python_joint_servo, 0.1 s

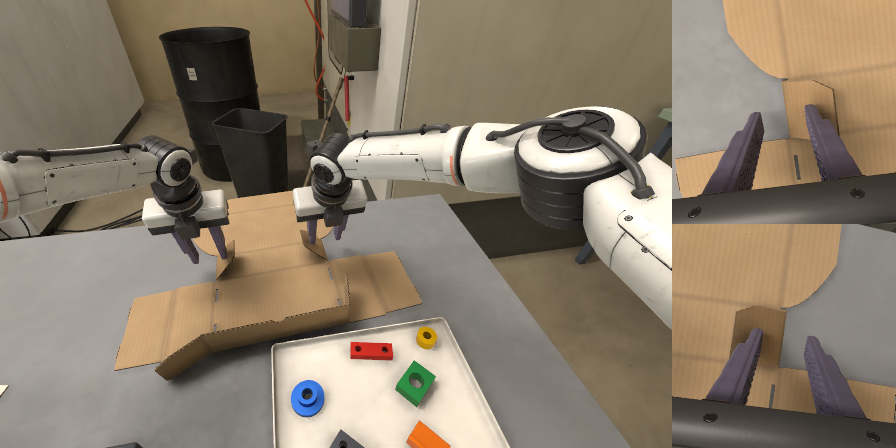R joints 94 7 -119 53 95 -54 45, 682 -83 57, 37 3 -93, 7 -100 0, 46. L joints 96 14 -122 52 105 -59 40, 667 164 56, 24 2 -97, 6 -100 0, 45. Torso joints 356. Base. Head -10 40. Camera 154 -15 535, 76 -13 -64, -17 -98 0
right.servo_j([1.639, 0.128, -2.073, 0.928, 1.655, -0.935, 0.786])
right.gripper.move(0.046)
left.servo_j([1.674, 0.236, -2.133, 0.909, 1.832, -1.033, 0.704])
left.gripper.move(0.045)
torso.move(0.356)
base.move(0.000, 0.000, 0.000)
head.move(-0.175, 0.696)

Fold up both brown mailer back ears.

right.servo_j([1.592, 0.070, -2.074, 0.865, 1.642, -0.921, 0.796])
left.servo_j([1.625, 0.179, -2.127, 0.847, 1.821, -1.017, 0.713])
left.gripper.move(0.046)
head.move(-0.174, 0.695)
